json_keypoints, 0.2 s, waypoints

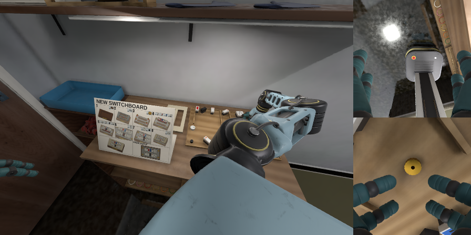R -1 -747 40, 2 5 -100, -94 35 0, 34, tips 18 -25 110, 19 25 110, -19 25 110, -19 -25 110. L 523 142 271, 0 0 -100, 0 -100 0, 112, tips 19 66 131, 19 -66 131, -19 -66 131, -19 66 131. Base. Head -54 46. Camera 99 -68 624, 41 -57 -72, -81 -58 0
{"right": {"points": [-2.8, -752.8, 160.0, 24.1, -756.4, 40.1, -26.1, -737.8, 40.2], "thumb": [18.4, -24.7, 109.8], "index": [18.6, 25.1, 109.6], "middle": [-18.6, 24.7, 109.6], "ring": [-18.6, -25.0, 109.8]}, "left": {"points": [522.8, 141.7, 391.0, 522.6, 76.0, 270.9, 522.6, 207.7, 271.1], "thumb": [18.6, 66.1, 131.0], "index": [18.6, -66.1, 131.0], "middle": [-18.6, -66.1, 131.0], "ring": [-18.6, 66.1, 131.0]}, "base": [0.0, 0.0, 0.000], "head": [-0.949, 0.799]}

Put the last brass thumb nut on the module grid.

{"right": {"points": [-3.3, -751.2, 132.3, 23.7, -754.7, 12.4, -26.7, -736.1, 12.5], "thumb": [18.4, -25.1, 109.8], "index": [18.6, 25.7, 110.3], "middle": [-18.6, 24.8, 109.7], "ring": [-18.6, -25.2, 109.8]}, "left": {"points": [522.9, 141.3, 390.9, 522.8, 75.7, 270.8, 522.7, 207.4, 271.0]}, "base": [0.1, 0.0, 0.000], "head": [-0.946, 0.799]}
